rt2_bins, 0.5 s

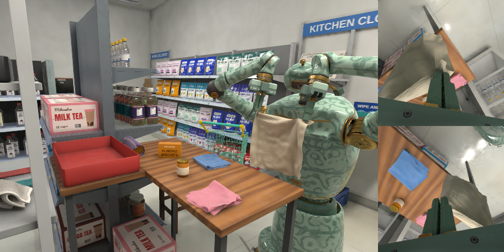R 391 -92 251, 25 -1 -97, -77 61 -20, 2. L 393 127 244, 38 -1 -92, 70 65 29, 2. Base. Camera 1204 544 374, -57 -80 -20, -82 58 2

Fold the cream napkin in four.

0 133 130 91 125 105 139 255 135 128 94 139 134 102 255 128 128 128
